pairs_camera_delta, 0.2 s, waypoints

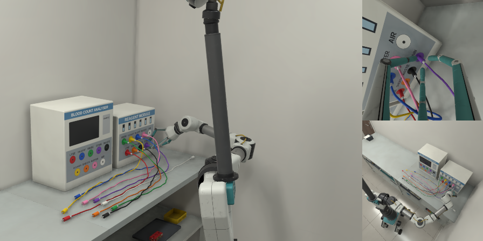R -169 138 2278, -73 42 54, 43 89 -11, 35, tips 0 -25 200, 21 12 200, -21 12 200. Base. Camera 1660, 6 -97 -23

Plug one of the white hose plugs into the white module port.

position x=+52 y=-55 z=-28 rotation rx=-2.1 ry=+22.4 rz=+4.4 grip=+3 thumb thumb_x=+0 thumb_y=-1 thumb_z=+0 index index_x=+1 index_y=+1 index_z=+0 middle middle_x=-2 middle_y=+1 middle_z=+0 | base forward=+0 left=+0 turn_left=+0.0
